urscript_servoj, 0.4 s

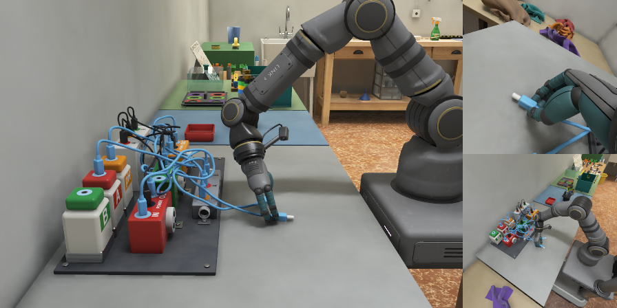R joints -5 33 -11 105 -134 -71 70, 396 81 15, -34 2 -94, 9 100 -1, 8, tips 13 28 104, 17 50 105, 3 47 105. Torso joints 521. Base. Camera 476 863 415, 0 -94 -33, -100 0 0
servoj([-0.0821, 0.5761, -0.1864, 1.8334, -2.3450, -1.2333, 1.2204])
rq_move(230)
set_thumb([0.013, 0.028, 0.104])
set_index([0.017, 0.050, 0.105])
set_middle([0.003, 0.047, 0.105])
set_torso([0.521])
set_base([0.000, 0.000, 0.0000])

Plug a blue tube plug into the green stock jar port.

servoj([-0.1430, 0.4912, -0.1788, 1.7858, -2.3576, -1.2837, 1.3570])
rq_move(255)
set_thumb([0.014, 0.038, 0.101])
set_index([0.017, 0.042, 0.102])
set_middle([0.003, 0.043, 0.103])
set_base([0.000, 0.000, 0.0001])
